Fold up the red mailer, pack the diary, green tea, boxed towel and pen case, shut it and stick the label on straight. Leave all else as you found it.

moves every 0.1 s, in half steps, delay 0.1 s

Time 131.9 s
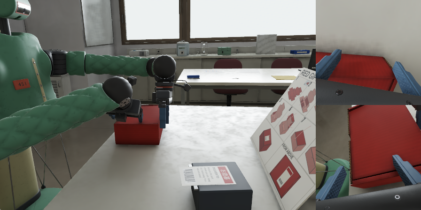C516 R470569461501563578599512489090e365556352 L503579465497598479485479403099e493540601

hold
hold
R497466488 L511468499
R500432471496502502495 L520438499
R511436439485506487500 L516416501e504466485
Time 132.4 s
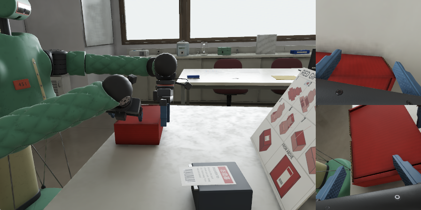C516 R470565459500563577599513489090e365555352 L505575465497598479485479403099e494539601

R524472411472508474488 L503416510503500505460e504464485
R535496383462510463500e458466478 L485438520509502524460e504480480
R545506363459514456493e449470478 L473462531516502543460e503500474
R550504354458514454500e443474479 L465478537521502552460e504512476
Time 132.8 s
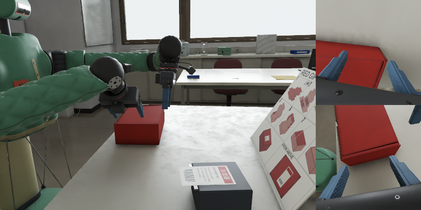C516 R475560439519576562598489483071e358547347 L505561467486598484487482403065e494532599

R548504355456514455493e447482481 L464486540522504550460
R550500350454514451500 L474490530515504535463
R548500350454514451493
R547498353455514453500
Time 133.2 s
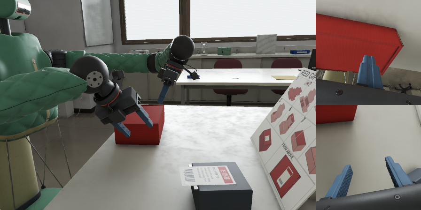C516 R486562408550579535586452483057e345542343 L499559474459591495489490401000e494533597

R546496356455514453493
R545494354457514452500
R542494365459514456500e470516497
R526496415473510471500
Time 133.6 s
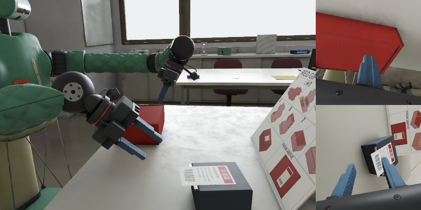C516 R495561378576564507565424495050e334543341 L499559473459591496489490401000e494534597

R511496468
hold
hold
hold
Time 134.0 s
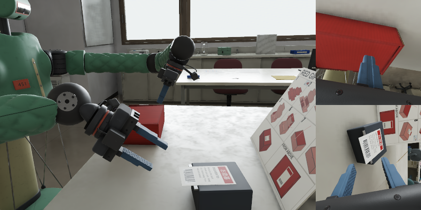C516 R498561370582557499557418500050e331544340 L499559474459591496489490401000e494533597

hold
R499496503
R500496504
hold
R500496504
hold
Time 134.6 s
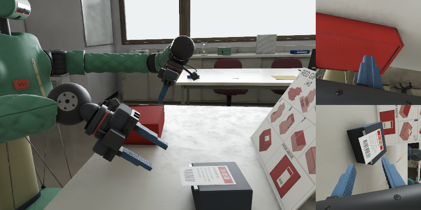C516 R498561370582557499557418500050e331544340 L499559473459591496489490401000e494533597

hold
R538524504
R573550505
R581558508
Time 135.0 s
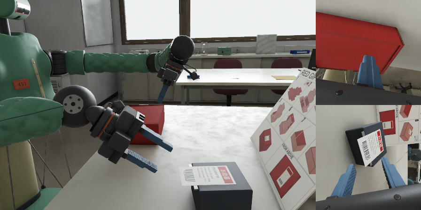C516 R503564371582557499557418500050e333545341 L499558474459591496489490401000e494533597

R562542504499500498460
R530520503499500498460
R509504505500500500460
R499494503500500500463
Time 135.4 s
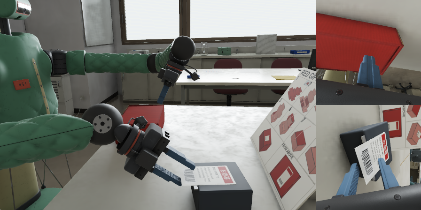C516 R514573370582557499557418500037e345550344 L499559473459591496489490401000e494533597

R502494504 L499498503
hold
hold
hold
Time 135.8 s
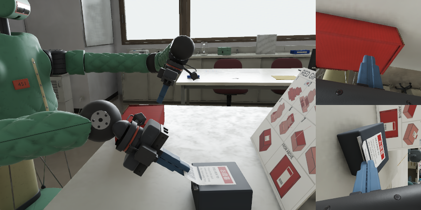C516 R513570370583556499556417500000e345550344 L499559474459591496489490401000e494533597

hold
hold
R512496506501500511500
R520476506501500515500
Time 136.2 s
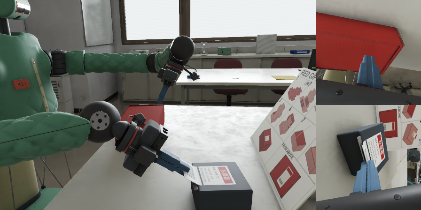C516 R513570370583555499555417500000e344550344 L499559473459591496489490401000e494534597

R529458506500500518500e559466512
R521444503499500516500e554464512
R520432504500500513500e558464514
R521430503500500513500e560472518
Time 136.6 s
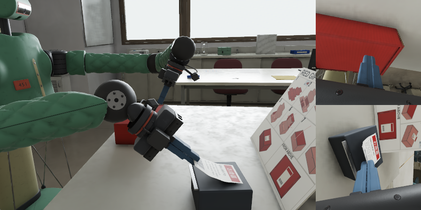C516 R519562371576565499565424500000e353544345 L499559474459591496489490401000e494534597

R524424504499500512500e561470520
R518422505500500509500e555468518
R498434519e531472509
R472458538
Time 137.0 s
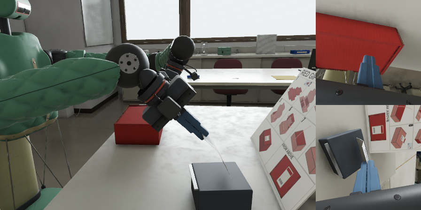C516 R523548371571570500570429500000e361536348 L499559473459591496489490401000e494533597

R443482567500502500500
R422498591500504500500
R412506609
R412508609500504500500
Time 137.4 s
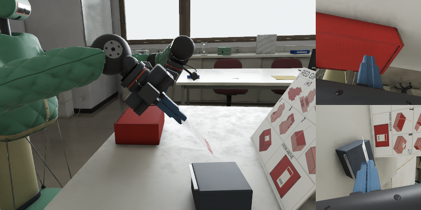C516 R513545383571570498570429499000e356534346 L499559473459591496489490401000e494533597

R412510609
R411510609501502502500e488504497
R411508609501502502500e496502500
R413508610501504502500e503504501
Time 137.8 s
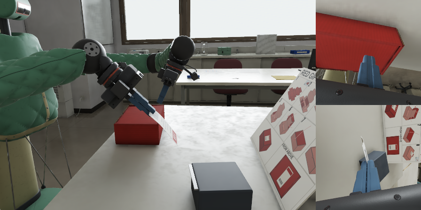C516 R495547405571570497570429497000e350535343 L499559474459591496489490401000e494534597

R420510616
R432506621500502500500
R451504628500504500500
R468500637e600502538
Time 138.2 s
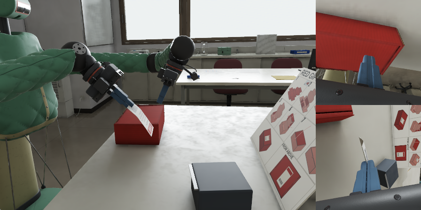C516 R477549431571570495570428495000e352535344 L499559474459591496489490401000e494533597

R494494640499502503500e624494549
R511490639499502503500
R526488636500504500500
R531490629
